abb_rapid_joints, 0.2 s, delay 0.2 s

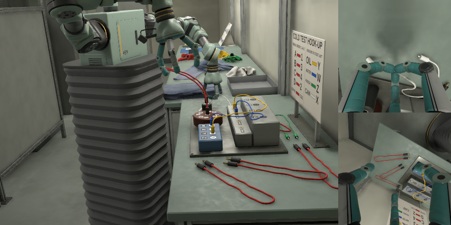R joints 127 54 -113 116 128 -98 -22, 476 -290 365, 26 -4 -97, -32 94 -13, 100, tips 0 -58 147, 50 29 147, -50 29 146. L joints 69 81 -102 122 90 -76 -40, 309 412 60, -1 0 -100, 31 95 -1, 1, tips 0 8 131, 7 -4 131, -8 -3 131. Torso joints 458. Base. Camera 971 -1270 561, -46 84 -29, 88 46 -8
T_ROB_R: MoveAbsJ [126.6,54.4,-113.3,115.8,127.6,-98.4,-21.8], vmax, fine, tool0;
T_ROB_R: g_MoveTo 99.8;
T_ROB_R: Set_thumb [0.0,-58.2,146.9];
T_ROB_R: Set_index [49.7,28.8,146.7];
T_ROB_R: Set_middle [-50.3,29.1,146.3];
T_ROB_L: MoveAbsJ [69.1,81.1,-102.3,122.5,89.7,-76.2,-40.2], vmax, fine, tool0;
T_ROB_L: g_MoveTo 0.6;
T_ROB_L: Set_thumb [0.0,8.2,130.6];
T_ROB_L: Set_index [7.5,-3.9,131.2];
T_ROB_L: Set_middle [-7.8,-2.9,130.6];
Set_torso [458.0];
Set_base [0.0,0.0,0.0];

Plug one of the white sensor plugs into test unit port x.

T_ROB_R: MoveAbsJ [126.7,54.5,-113.3,116.0,127.6,-98.5,-21.6], vmax, fine, tool0;
T_ROB_R: g_MoveTo 100.3;
T_ROB_R: Set_thumb [0.0,-58.1,146.9];
T_ROB_R: Set_index [49.9,29.0,146.7];
T_ROB_R: Set_middle [-50.4,29.1,146.3];
T_ROB_L: MoveAbsJ [64.9,74.4,-102.4,108.5,88.2,-68.1,-48.9], vmax, fine, tool0;
T_ROB_L: g_MoveTo 0.0;
T_ROB_L: Set_thumb [0.0,4.5,128.0];
T_ROB_L: Set_index [1.0,-0.4,126.7];
T_ROB_L: Set_middle [-0.8,0.0,126.6];
Set_base [0.0,-0.1,0.0];
